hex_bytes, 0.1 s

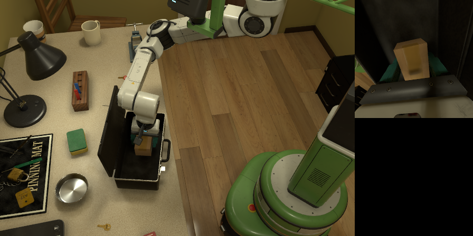R -124 1044 687, -13 99 1, -99 -13 6, 69. Camera 1876, 0 79 61, 100 0 0

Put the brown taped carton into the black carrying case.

8008008008008008002DC
